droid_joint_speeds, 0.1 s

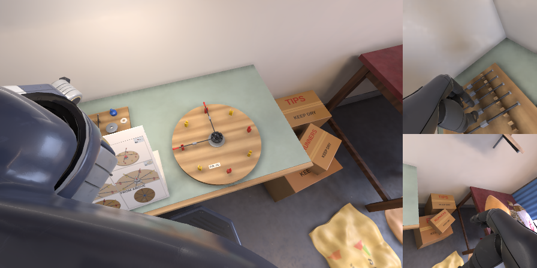R joints 91 85 -41 108 91 -102 14, 362 -400 1253, 0 0 -100, 100 0 0, 96, tips 15 -12 123, 21 106 124, 4 106 125, -13 107 122, -28 104 102. L joints 93 83 -134 74 -121 67 -46, 194 652 840, 0 0 -100, 67 -75 0, 1, tips 15 -35 124, 16 -59 126, 6 -44 75, -10 -40 66, -21 -39 60. Torso joints 662. Base. Head 25 62. Camera 90 28 1504, 42 20 -88, 42 -91 0

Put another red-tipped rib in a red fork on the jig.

[0.00, 0.00, 0.00, 0.00, 0.00, 0.00, 0.00, 0.00, 0.000, 0.000, 0.000, 0.000, 0.000, 0.000, 0.000, 0.000, 0.000, 0.000, 0.000, 0.000, 0.000, 0.000, 0.000, -0.06, -0.13, -0.04, -0.12, -0.05, -0.05, 0.05, 0.99, 0.000, 0.000, 0.000, 0.000, 0.000, 0.000, 0.000, 0.000, 0.000, 0.000, 0.000, 0.000, 0.000, 0.000, 0.000, 0.000, 0.000, 0.000, 0.00, 0.00, 0.00]
